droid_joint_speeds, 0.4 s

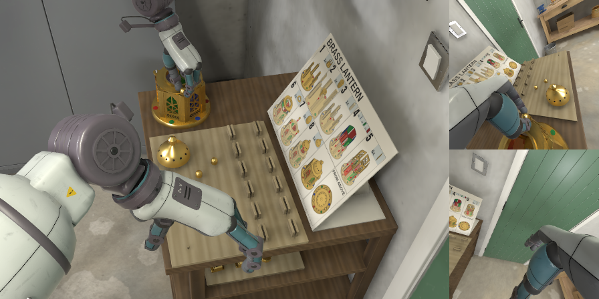R joints 79 97 -54 132 67 -81 64, 491 -489 428, 0 -1 -100, 90 -44 0, 119, tips 21 -14 152, 30 130 154, 6 130 155. L joints 120 45 -139 107 103 -15 -14, 637 157 140, 0 1 -100, -49 87 1, 3, tips 22 -41 152, 24 -74 155, 9 -55 79. Torso joints 543. Base. Camera 382 -878 1109, 22 62 -75, 95 -32 2

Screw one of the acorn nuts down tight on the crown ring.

[0.00, 0.01, 0.00, 0.00, 0.00, 0.01, 0.00, 0.00, 0.000, 0.000, 0.000, 0.000, 0.000, 0.000, 0.000, 0.000, 0.000, -0.50, 0.15, 0.75, -0.27, 0.67, -0.78, -1.52, 1.00, 0.000, 0.000, 0.000, 0.000, 0.000, 0.000, 0.000, 0.000, 0.000, -0.001, 0.000, 0.000, 0.000]
